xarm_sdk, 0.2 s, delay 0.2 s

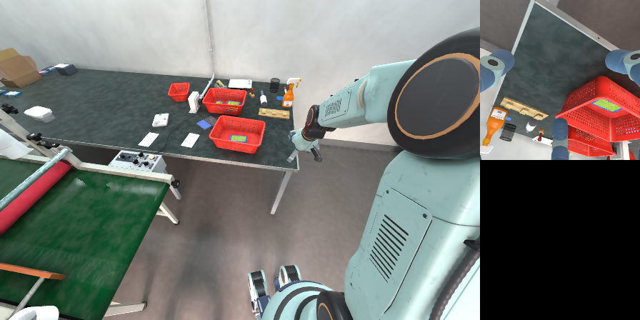R 506 -114 216, 36 -8 -93, 26 96 2, 92, tips 0 -54 147, 47 27 147, -47 27 146. Base. Head -7 50. Camera 52 201 734, 64 -8 -77, -13 -99 0
arm.set_servo_cartesian([506.3, -114.2, 216.0, 178.8, 21.7, 164.2])
arm.set_gripper_position(550)
arm.move_thumb(0.0, -54.0, 146.6)
arm.move_index(46.6, 27.1, 146.7)
arm.move_middle(-46.6, 27.0, 146.4)
base.move(0.0, 0.0, 0.0)
head.move(-7.5, 50.1)

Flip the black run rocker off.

arm.set_servo_cartesian([505.6, -114.6, 216.4, 178.7, 21.8, 164.2])
arm.set_gripper_position(552)
arm.move_thumb(0.0, -54.1, 146.5)
arm.move_index(46.8, 27.4, 146.5)
arm.move_middle(-47.0, 27.1, 146.4)
base.move(38.6, 22.1, 2.7)
